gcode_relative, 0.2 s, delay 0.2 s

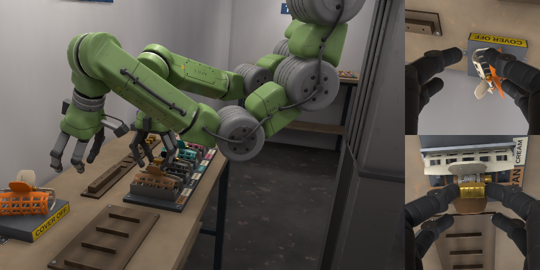R 434 169 961, 0 0 -100, -100 4 0, 23, tips 18 -20 147, 18 20 147, -18 29 147, -18 -29 147. L 547 332 1019, 35 -16 -92, 0 98 -17, 20, tips 19 18 147, 18 -18 147, -18 -40 147, -18 41 147. Base. Camera 127 899 1333, 23 -91 -35, -96 -26 4

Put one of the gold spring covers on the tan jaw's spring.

T1 G91 G1 X0.7 Y0.6 Z-5.9 A-0.1 B0.3 C-0.3 S8.7
T2 G91 G1 X0.0 Y0.0 Z0.0 A0.0 B0.0 C0.0 S20.2
